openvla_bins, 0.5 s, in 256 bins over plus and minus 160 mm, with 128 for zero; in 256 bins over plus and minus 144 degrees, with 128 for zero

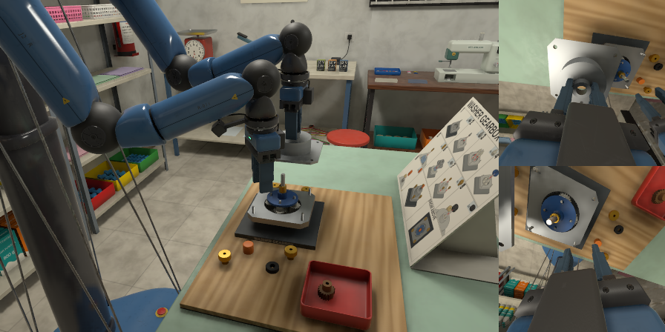R 29 35 764, 3 89 45, 28 42 -86, 38. L 113 -88 890, 3 89 45, -34 43 -84, 34. Base. Camera 1367, -3 -90 -44

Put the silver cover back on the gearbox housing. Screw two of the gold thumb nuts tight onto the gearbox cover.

72 199 93 128 140 134 104 105 151 56 128 128 128 64 128 128 128
